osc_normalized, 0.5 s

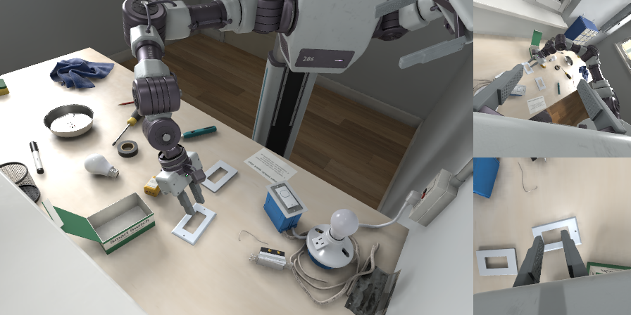R 522 -421 65, 25 34 -91, 80 -60 0, 32. L 508 -94 520, -9 -86 -50, -92 -12 36, 104. Camera 977 -456 697, -70 18 -70, 14 98 11

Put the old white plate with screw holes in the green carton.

[0.024, -0.007, -0.338, 0.000, 0.000, 0.000, 0.39, 0.004, -0.002, -0.001, 0.000, 0.000, 0.000, -1.00]
